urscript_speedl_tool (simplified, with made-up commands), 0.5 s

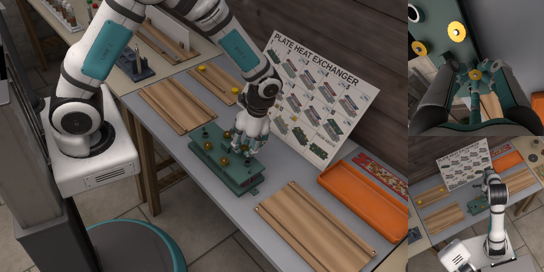R 141 801 744, -12 99 -1, 79 9 -60, 20, tips 0 -19 147, 17 -6 146, 9 14 144, -12 14 146, -18 -7 147. Base. Camera 886, 1 71 70, 100 -2 0

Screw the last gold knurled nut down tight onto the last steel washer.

speedl(in_tool([0.000, 0.001, 0.000, 0.01, 0.00, 1.98]), a=5)
rq_move(246)
set_thumb([0.000, 0.000, 0.000])
set_index([0.000, 0.000, 0.000])
set_middle([0.004, 0.000, 0.002])
set_ring([0.000, 0.003, 0.002])
set_little([0.000, 0.000, 0.000])
set_base([0.000, 0.000, 0.000])
